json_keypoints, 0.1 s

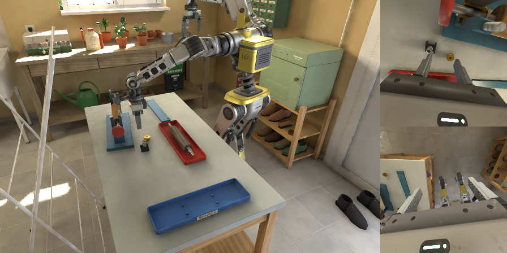R 436 31 412, 0 0 -100, 0 -100 0, 110. L 36 703 125, 0 0 -100, 91 -41 0, 51. Base. Camera -908 1183 720, 66 -56 -51, -65 -76 0
{"right": {"points": [436.0, 31.0, 532.3, 436.3, 96.1, 412.4, 436.1, -33.9, 412.2]}, "left": {"points": [36.1, 703.4, 245.3, 68.8, 688.8, 125.3, 3.6, 718.0, 125.2]}, "base": [0.0, 0.0, 0.000]}

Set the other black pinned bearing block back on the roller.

{"right": {"points": [436.1, 31.2, 532.2, 436.3, 96.2, 412.3, 436.2, -33.8, 412.2]}, "left": {"points": [0.0, 708.1, 217.3, 32.4, 693.6, 97.2, -32.8, 722.8, 97.3]}, "base": [-0.1, 0.0, 0.000]}
